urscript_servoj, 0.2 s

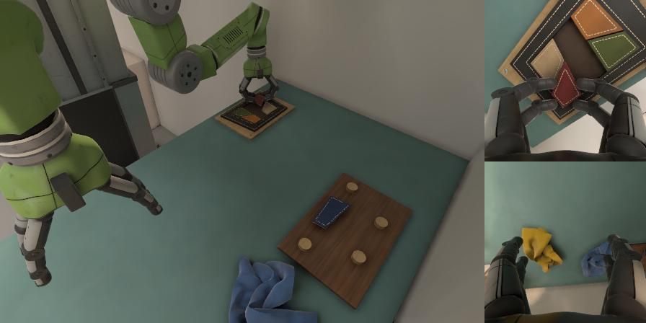R joints -15 -50 93 74 106 164 31, 370 -117 225, 0 0 -100, 0 100 0, 126, tips 18 -74 147, 18 74 147, -18 74 147, -18 -74 147. L joints 100 -19 21 101 142 129 87, 64 487 24, 13 1 -99, -62 -78 -9, 26, tips 18 22 130, 18 -20 131, -18 -19 130, -18 20 131. Torso joints 805. Base. Camera 639 -101 546, -53 47 -71, 66 75 0
servoj([-0.2694, -0.8661, 1.6267, 1.2992, 1.8464, 2.8611, 0.5450]) # right
rq_move(0) # right
set_thumb([0.018, -0.074, 0.147]) # right
set_index([0.018, 0.074, 0.147]) # right
set_middle([-0.018, 0.074, 0.147]) # right
set_ring([-0.018, -0.074, 0.147]) # right
servoj([1.7463, -0.3374, 0.3587, 1.7584, 2.4766, 2.2436, 1.5143]) # left
rq_move(203) # left
set_thumb([0.018, 0.022, 0.130]) # left
set_index([0.018, -0.020, 0.131]) # left
set_middle([-0.018, -0.019, 0.130]) # left
set_ring([-0.018, 0.020, 0.131]) # left
set_torso([0.805])
set_base([0.000, 0.000, 0.0000])

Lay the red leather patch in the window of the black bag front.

servoj([1.7226, -0.3384, 0.3570, 1.7596, 2.4545, 2.2373, 1.5405]) # left
rq_move(234) # left
set_thumb([0.018, 0.019, 0.129]) # left
set_index([0.018, -0.013, 0.128]) # left
set_middle([-0.018, -0.014, 0.128]) # left
set_ring([-0.018, 0.012, 0.127]) # left
set_base([0.000, 0.000, -0.0001])
